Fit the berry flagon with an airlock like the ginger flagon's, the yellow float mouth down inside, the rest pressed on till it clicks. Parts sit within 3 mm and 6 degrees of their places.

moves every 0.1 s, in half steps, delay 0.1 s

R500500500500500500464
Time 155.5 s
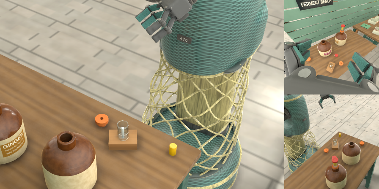C543 R507695526423554466476525594112e459620610

R498508502e508494507
R493522504502500500500e518482517
R483546508504498499500e511490512
R474568512505498497500e487508495
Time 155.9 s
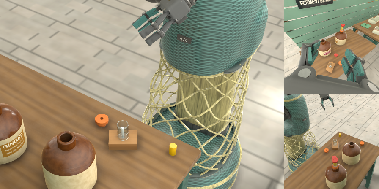C543 R506698527423554466476524594076e461619612

R466584513507498494500e468524482
R464590514509496494500e462532477
R466592515511496496500e460536474
R466590515511496496500e462538474
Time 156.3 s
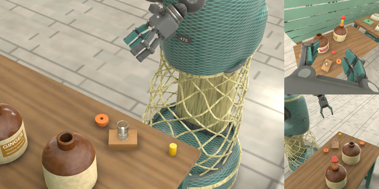C543 R499717530426559468474519595076e456623609

R465592516511496494500e460540474
R465594516511496494500e460542474
R466592515511496496500e461544472
R466592515511496496500
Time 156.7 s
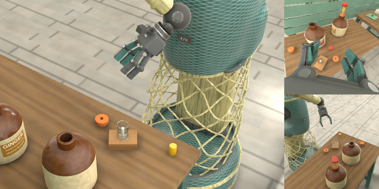C543 R491737533429564471472512595076e447631603

R466592513509498494500
R466592513509498494500
R466592513511496494500
R466592513511496494500
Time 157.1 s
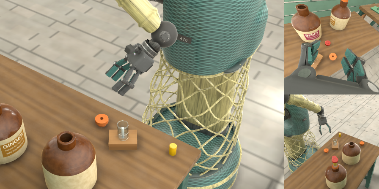C543 R483758537432569474470506595076e440642597

R466588511509496496500e448574476
R469582509507496496500e448578478
R473570506505498497500e466558485
R482548504
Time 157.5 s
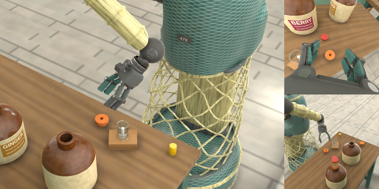C543 R476777539435572477468501595076e430656592

R492526502502500500500
R496510499
hold
R500500500
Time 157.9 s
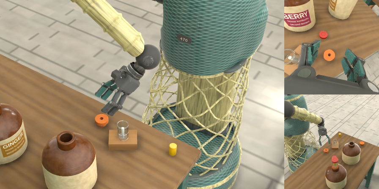C543 R474782539435573478468500595076e427661590

hold
hold
R494524499
R485546499
R481556496
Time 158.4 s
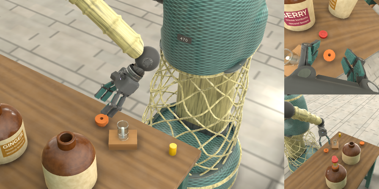C543 R473786539435573478468500595076e427663589

R480552494
R483540496
R489526496
R494514499
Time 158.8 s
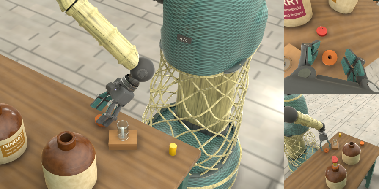C543 R469796538435573478468500595076e425670585

hold
hold
R502498500
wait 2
R500498500500500500460
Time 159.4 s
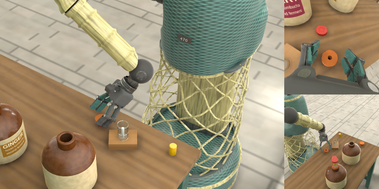C543 R468797538435573478468500595076e424672585

R500500500500500500460
R500500500500500500460
R502500500500500500460
R502500500500500500490
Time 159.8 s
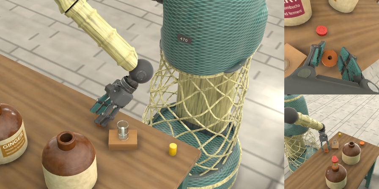C543 R468797538435573478468500595048e424671585

R500500500500500500490
R500490500500498500490
R500472500500496500500
R498448490500492500500
R493424477500484500500
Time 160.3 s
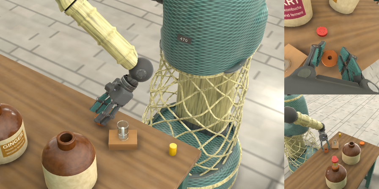C543 R468794538436573477466500594048e424669587

R485412458500478500500
R480412443500472500500
R479420431500470500500
R480424425498468500500
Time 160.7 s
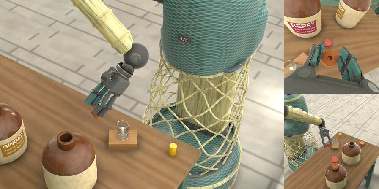C543 R465777529440573467452500588048e422658601

R479426421498468500500
R479428423498468500500
R481428420498468500500
R483428420500468500500
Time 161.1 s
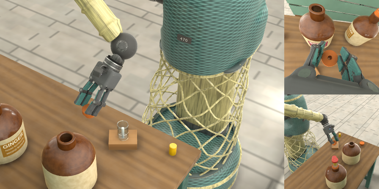C543 R461761512450573454433500574048e420652612

R485430419500470500500
R485432421498472500500
R487446431498478500500
R489468451498486500500
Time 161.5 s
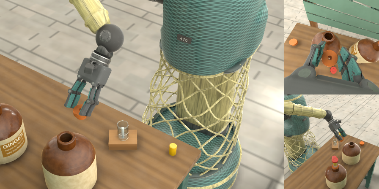C543 R457745495461573444418500557048e420650618

R493486469498492500500
R495496485
hold
hold
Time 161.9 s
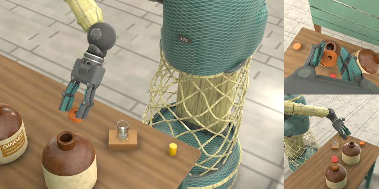C543 R455741487465573441414500551048e420650617

R502500500
hold
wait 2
R490498482
R477500460
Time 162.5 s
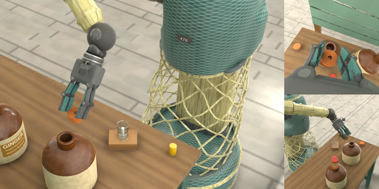C543 R455741487465573441414500551048e420650617

R470506445
R470512445
R479522461498500498500
R490528482
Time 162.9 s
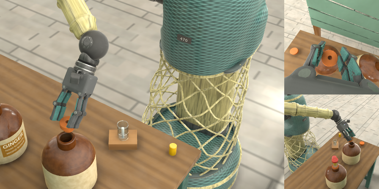C543 R449742477465573442414500551048e420653611

R497528495
R502522500
R504522499
R502522500
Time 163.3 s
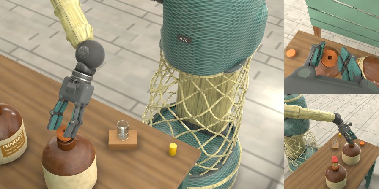C543 R448748474466573441414501551048e419656608

R500522500
R500518498
R500522498
R497526497
